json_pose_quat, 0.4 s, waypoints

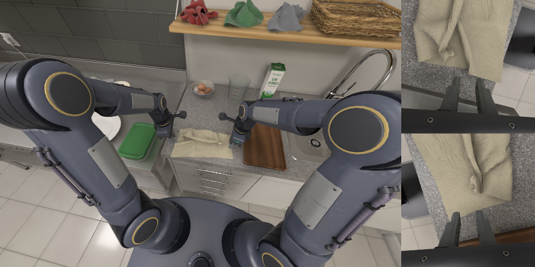R 425 -55 67, 3 13 -99, 99 -13 1, 23. L 401 223 66, 3 -13 -99, -98 -19 -1, 22. Base. Head 11 54. Camera 45 15 635, 58 12 -81, 20 -98 0
{"right": {"position": [0.425, -0.055, 0.067], "rotation": [0.041, -0.751, -0.657, -0.053], "gripper": 0.023}, "left": {"position": [0.401, 0.223, 0.066], "rotation": [0.040, 0.769, -0.636, 0.055], "gripper": 0.022}, "base": [0.000, 0.000, 0.000], "head": [0.199, 0.937]}

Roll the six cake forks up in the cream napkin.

{"right": {"position": [0.383, -0.073, 0.069], "rotation": [0.000, -0.707, -0.707, -0.001]}, "left": {"position": [0.335, 0.219, 0.067], "rotation": [0.001, 0.739, -0.673, 0.001], "gripper": 0.025}}
